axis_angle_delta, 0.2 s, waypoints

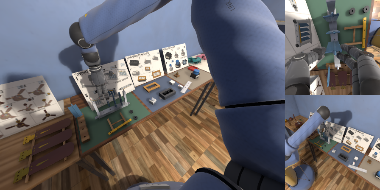R 666 121 169, 0 1 -100, -98 -19 -1, 37, tips 0 -30 176, 15 33 179, -15 24 176. Base. Camera 139 -21 588, 73 -17 -66, -23 -97 0

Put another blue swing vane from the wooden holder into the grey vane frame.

position: -0.1 -0.1 -1.8; rotation: 0.02 0.02 -1.00 3.0; gripper: 2.2; thumb: 0.0 0.7 -0.2; index: 0.0 -1.2 -0.3; middle: 0.0 0.0 0.0
base: 0.0 0.0 0.0
